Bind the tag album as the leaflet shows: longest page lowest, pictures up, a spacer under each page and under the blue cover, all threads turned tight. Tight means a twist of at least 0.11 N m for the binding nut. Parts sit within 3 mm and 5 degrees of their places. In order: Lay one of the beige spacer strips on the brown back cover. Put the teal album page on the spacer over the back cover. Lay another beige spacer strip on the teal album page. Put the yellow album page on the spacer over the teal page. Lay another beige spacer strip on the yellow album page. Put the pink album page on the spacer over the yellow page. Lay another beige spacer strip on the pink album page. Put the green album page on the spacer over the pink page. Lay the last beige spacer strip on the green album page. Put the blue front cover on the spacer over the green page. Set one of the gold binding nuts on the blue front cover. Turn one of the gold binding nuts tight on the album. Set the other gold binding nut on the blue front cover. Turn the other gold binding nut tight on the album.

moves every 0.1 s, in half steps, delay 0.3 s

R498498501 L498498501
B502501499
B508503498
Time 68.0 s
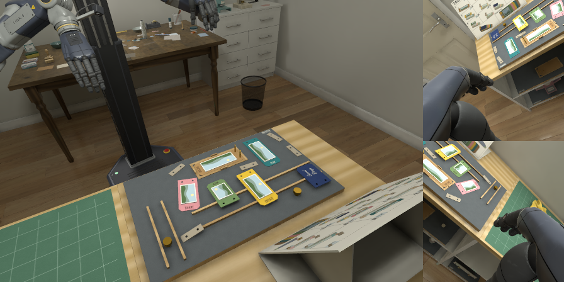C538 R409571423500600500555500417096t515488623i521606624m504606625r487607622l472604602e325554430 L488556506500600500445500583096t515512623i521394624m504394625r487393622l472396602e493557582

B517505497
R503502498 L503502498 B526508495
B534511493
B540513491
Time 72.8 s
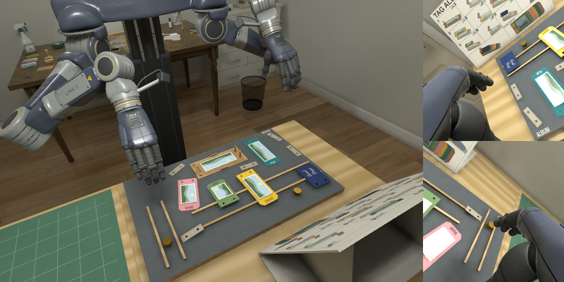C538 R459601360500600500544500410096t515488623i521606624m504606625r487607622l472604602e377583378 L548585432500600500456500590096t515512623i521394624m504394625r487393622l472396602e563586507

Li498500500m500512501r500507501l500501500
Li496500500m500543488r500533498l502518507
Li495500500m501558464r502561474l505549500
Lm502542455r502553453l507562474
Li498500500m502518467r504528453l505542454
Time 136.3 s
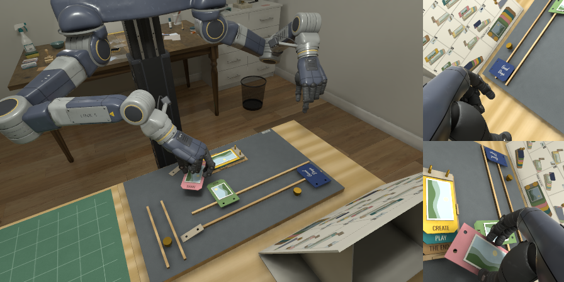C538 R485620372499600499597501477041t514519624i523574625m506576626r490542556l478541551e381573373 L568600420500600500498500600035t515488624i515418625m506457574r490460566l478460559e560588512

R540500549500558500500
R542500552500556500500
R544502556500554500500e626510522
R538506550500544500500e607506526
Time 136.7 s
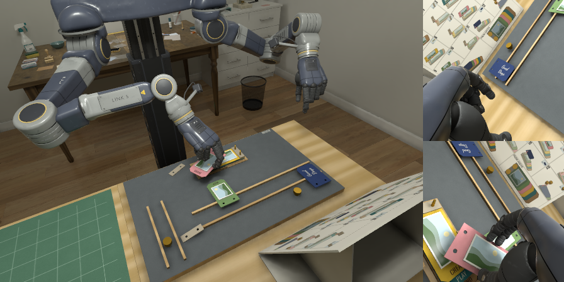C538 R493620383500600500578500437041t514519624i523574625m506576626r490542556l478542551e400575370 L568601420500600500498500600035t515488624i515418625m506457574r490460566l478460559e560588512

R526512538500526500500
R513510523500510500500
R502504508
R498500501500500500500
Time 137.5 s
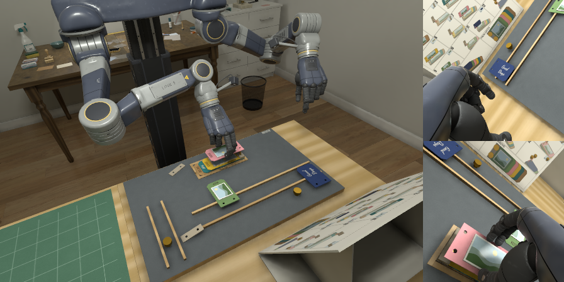C538 R505622397500600500544500410041t514519624i523574625m506576626r490542556l478542551e429579376 L568601420500600500498500600035t515488624i515418625m506457574r490460566l478460559e560588512

R498506501497502499500
R498506501
R498508501
R498510501
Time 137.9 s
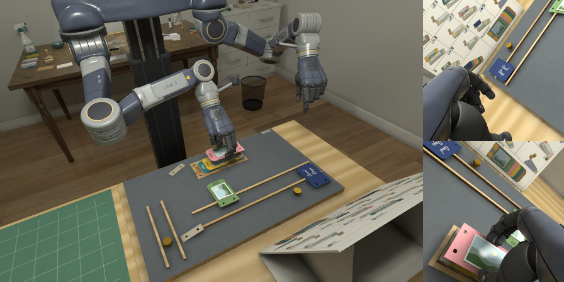C538 R505623397500600499543499410041t514519624i523574625m506576626r490542556l478542551e430579376 L568601420500600500498500600035t515488624i515418625m506457574r490460566l478460559e560588512

R497512499
R496514500
R497514502
R498514501
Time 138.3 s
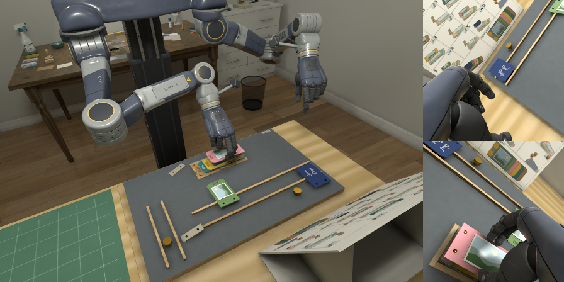C538 R506625397500600498543499410041t514519624i523574625m506576626r490542556l478542551e430580377 L568601420500600500498500600035t515488624i515418625m506457574r490460566l478460559e560588512

R498508501
hold
hold
R498500501t502512498i500495499m500493498r500501501l500500501 Lt500497500i500503500
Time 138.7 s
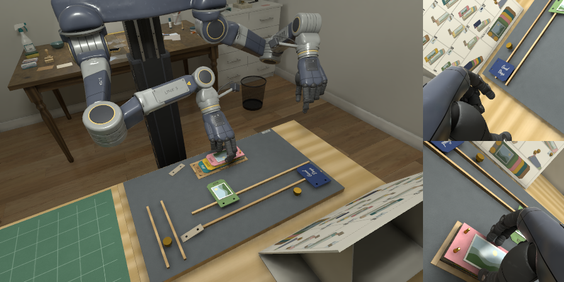C538 R506628397500600498543499410041t514519624i523574625m506576626r490542556l478542551e430582377 L568601420500600500498500600035t515488624i515418625m506457574r490460566l478460559e560588512

Rt501505499i500500499m500498499r500499504l500500503 Lt500492500i501508500m500500498r500500498l501500499
Rt501497500i500506500m500503500r500498508l501498506 Lt500498500i500503500m499500500r500501500l500501500
Rt501494500i500507500m500505500r500499505l501498505 Lt500502500i500498500m500500501r500500501
R498494501t501492501i500506501m500505500l500499503 Lr500500501l500500501
R498490501t500494500i500503500r500500502l500500502 L493498500i500498500
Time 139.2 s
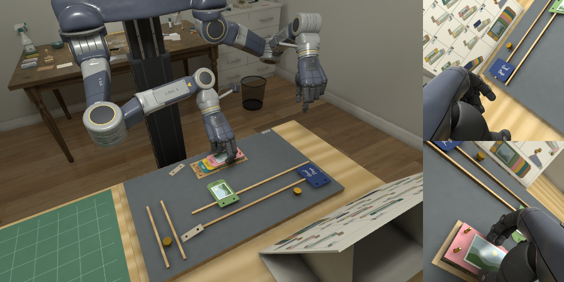C538 R506629397500600498543499410041t514519624i524574625m506577625r490541559l478542553e430582377 L568601420500600500498500600028t515483624i515423625m506456573r490460565l479460559e560588512

R497482502t500498500m500501500r500499503 L476502495500502500500
R492474498l500500502e498484492 L455508486500506500500
R470474485500498500500t500501500r500500502e468484481 L431514480500510500500
R445478469500494500500l501499501e438490476 L413518474500514500500
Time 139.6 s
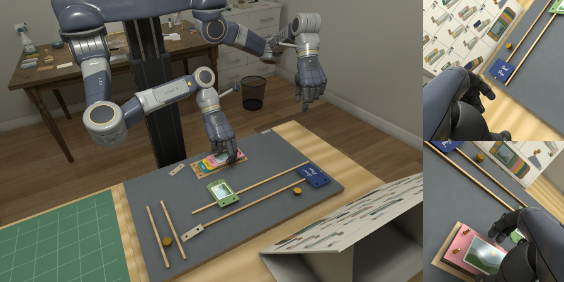C538 R506627397500600498543499410055t515511625i524581625m506582625r490541564l478540558e430582377 L568601420500600500498500600033t515486624i515420625m506457574r490460566l479461559e560588512

R428482458502490499500e408492472 L402520471500518500500
R418482453502486499500e388490477 L402520471500518500500
R414482450500484500500e374488485 L402518471500520500500
R414482450500482500500e369484497 L403518472500520500500
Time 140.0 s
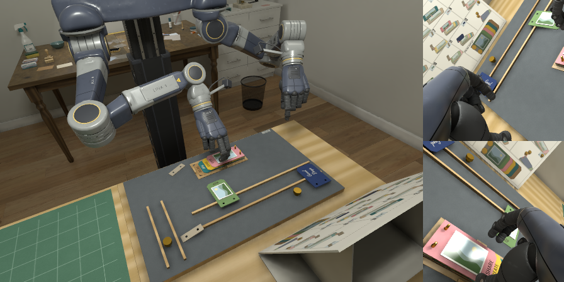C538 R498622392500600498546499411054t515512624i524581625m506582625r490540566l479539559e423579374 L552604415500600500507500600033t515486624i515420625m506457574r490460566l479461560e560591508

R415484452500480500500e365482510 L403520472500522500500
R417482451500480500500e364480525 L402520471498522501500
R416482449502480499500e369478541 L402520471498522501500
R414482450502480499500e374478554 L403520472499524498500
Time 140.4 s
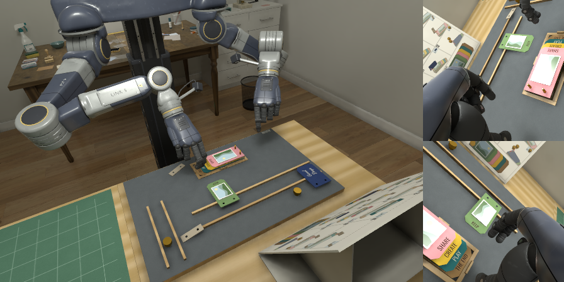C538 R479618381500600499557499418054t515512624i524581625m506582625r490540566l479539559e396577371 L531609409500600501522499598033t515486624i515420625m506457574r490460566l479461560e561593499

R414482450500482500500e385476561 L404520470499524498500
R417482451500482500500e402474566 L404520470498522501500
R417482451500484500500e413472569 L405522471498520501500
R420482454500486500500e433478564 L406522473500520500500
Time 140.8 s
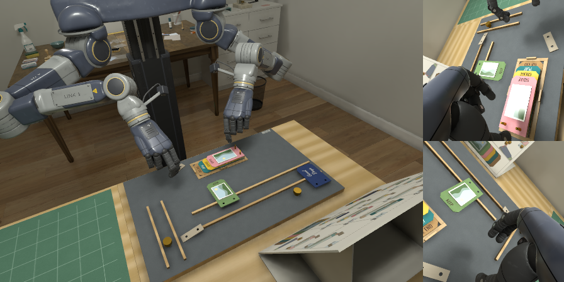C538 R461615370501600500569499427054t515512624i524581625m506582625r490540566l479539559e367572379 L510614402501600500539500592033t515486624i515420625m506457574r490460566l479461560e561595485

R433484460500488500500e451484551 L405520471500520500500
R448488470 L405520471498518501500
R472494484 L411520473498516501500
R492498498 L417520476498514501500e461498437
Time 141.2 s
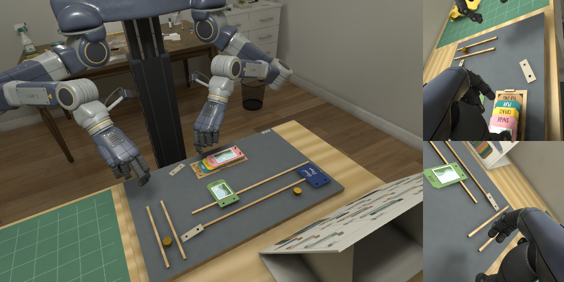C538 R443611360501600500576499436054t515512624i524581625m506582625r490540566l479539559e348566394 L489619395500600501553499585033t515486624i515420625m506457575r490460566l479461560e557595468

L437522483498508501500e468498456
L459520489498504501500
L482512497
L497504502
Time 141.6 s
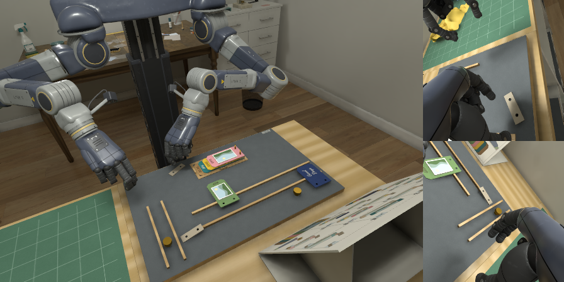C538 R438610356501600500578499437054t515512624i524581625m506582625r490540566l479539559e343565399 L471623390501600500562499578033t515486624i515420625m506457575r490460566l479461560e549595451

R501498502
R501498502
hold
hold
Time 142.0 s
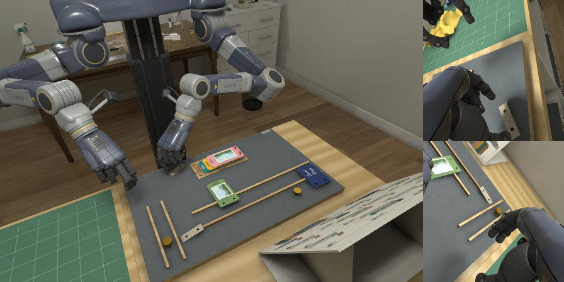C538 R438610357501600500578500437054t515512624i524581625m506582625r490540566l479539559e343565399 L465626388500600500564500577033t515486624i515420625m506457575r490460566l479461560e546596448

R502498503500498500500 L502498503
L504498502
hold
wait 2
L500508504
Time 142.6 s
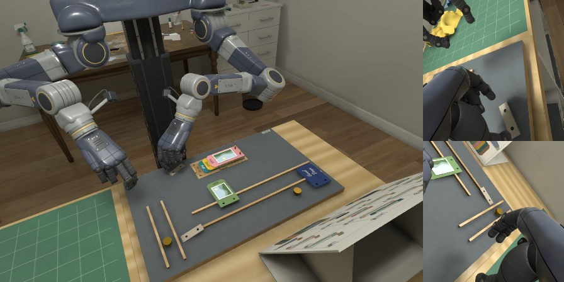C538 R438610357501600500578500438054t515512624i524581625m506582625r490540566l479539559e343565399 L466626388500600500564500577033t515486624i515420625m506457575r490460566l479461560e546596448

L500520504
L500524504
L500520504501500502500
L502516503
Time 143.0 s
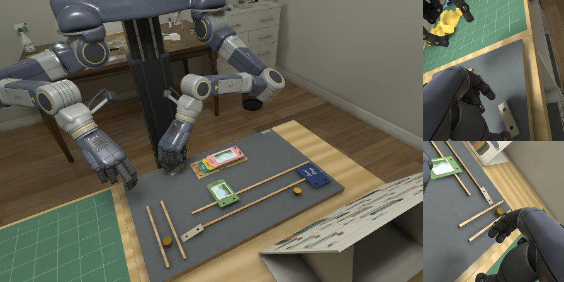C538 R438610357501600500578500438054t515512624i524581625m506582625r490540566l479539559e343565399 L466627388500600500564500577033t515486624i515420625m506457575r490460566l479461560e546596449

L502514503
L501510502
hold
L499502503
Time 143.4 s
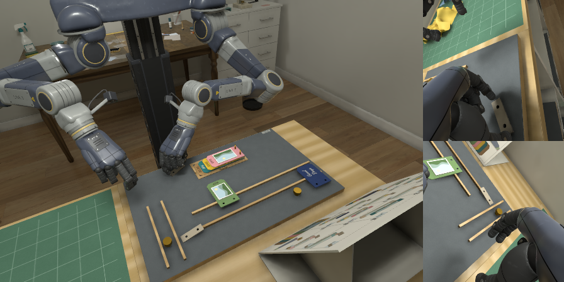C538 R438610357501600500578500438054t515512624i524581625m506582625r490540566l479539559e343565399 L466632389500600501564500577033t515486624i515420625m506457575r490460566l479461560e546599451

hold
hold
Lt500495500i500504500
Lt500494500i500505500
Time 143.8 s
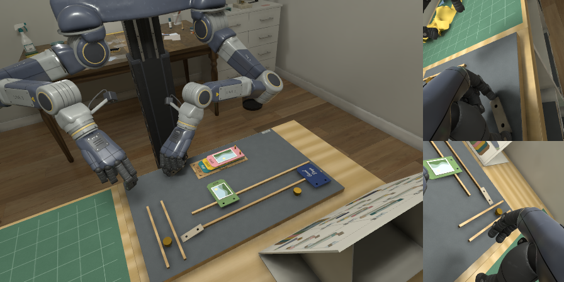C538 R438610357501600500578500438054t515512624i524581625m506582625r490540566l479539559e343565399 L466633388500600500564500577033t515486624i515420625m506457575r490460566l479461560e545600452

Lt500499500i500501500
Lt500495500i500505500m500500499r500500499
Lt500491499i501509499m500500497r500500497l500500498
Lt500489499i501511499l501500497
Lt501488498i501511498m500500497r500500497
Lm500500497r500500497l501499497
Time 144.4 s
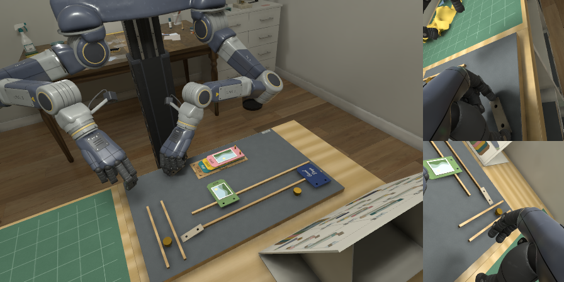C538 R438610357501600500578500438054t515512624i524581625m506582625r490540566l479539559e343565399 L466633389500600500564500577030t515484624i515422625m506456574r490460566l479461560e545600452

Lm500500497r500500497
Lm500500497r500500497l500500498
Lm500500497r500499497l500500498
L502498503
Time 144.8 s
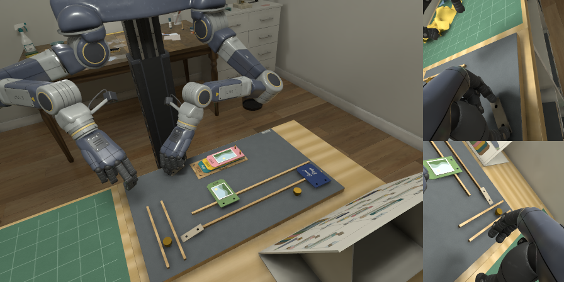C538 R438610357501600500578500438054t515512624i524581625m506582625r490540566l479539559e343565399 L466633388500600500564500577025t515480624i515426625m506456570r490460562l479460556e545600452

L502488503m500500497r500499497l500499498
L505472501500498500500
L515454505500490500500
L529444511499478498500m500499498r500499499l500499499e517480497
